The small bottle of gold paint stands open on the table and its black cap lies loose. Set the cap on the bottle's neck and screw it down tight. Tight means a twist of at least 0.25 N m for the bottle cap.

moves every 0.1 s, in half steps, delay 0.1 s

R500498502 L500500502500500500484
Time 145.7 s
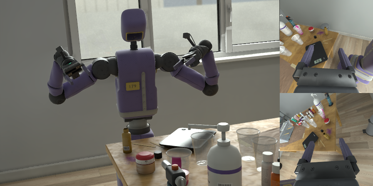C512 R437556608551541425415536462068e397584669 L539556643432536436441525577068e579592690

R506506499498498500500 L495504491505498511500
R515518494494494501500 L485514472511492525500
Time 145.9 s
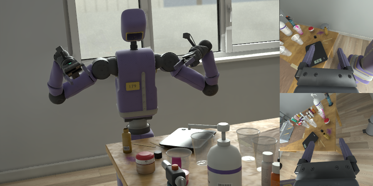C512 R437556608551541425415536462068e397584669 L539556643431536437441524577055e579592690

R523532488492490503500 L475526451522488541500
R532544483490488503500 L467536434533484550500
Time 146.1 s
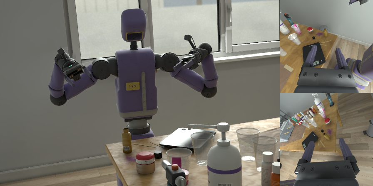C512 R439559606553539425416535458068e398586670 L537559638430531436436512576052e577594690

R536552482488488503500 L462542421543482551500
R538554480486488502500 L461548417552484544500
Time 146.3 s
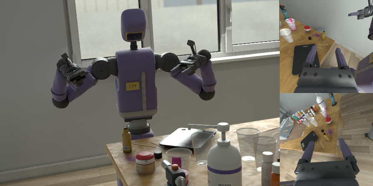C512 R443565604556537426418532453068e400589671 L533563630428526436432488572052e575597690

R539556478486488502500 L461554417555486530500e504488448
R538558480486486502500 L461558417557486516500e500482426
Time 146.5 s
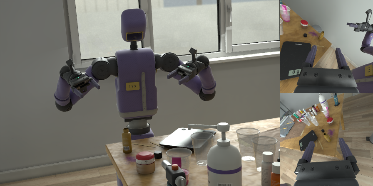C512 R447571602559533427420528448068e403594672 L528569620427528438432464564052e575597687

R538558480486486502500 L461560417552486502500e492478411
R536558480486488502500 L463562417548486487500e476478403
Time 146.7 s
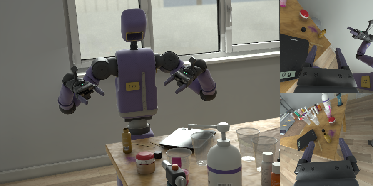C512 R452577599563530428422525442068e406598674 L524575611428538442431449552052e574595680

R536558480486488502500 L465562420539488478500
R536560482486488502500 L467562420531488471500
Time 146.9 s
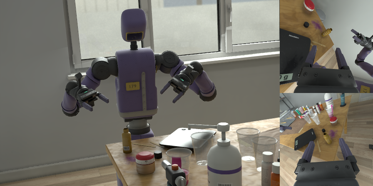C512 R456584596566527430425521437068e409601675 L520582602433552446426445540052e572593669

R534560482486490502500 L469564420524488464500
R534560482486490502500 L469566420515488459500
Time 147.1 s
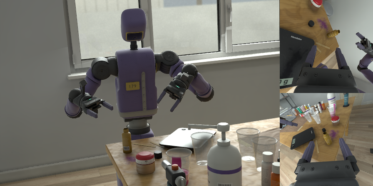C512 R460591594569523431427516433068e413604675 L516589592442564450419450531052e567591660

R532562481486488502500 L473568421509488457500
R530564485484488502500 L474570423503488456500
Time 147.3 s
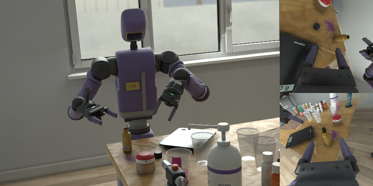C512 R464598592571520433430512430068e416606675 L512597583454575452411462525052e561588651

R525558489484490502500 L479566433497490457500
R519548490486492502500 L488558446494490459500
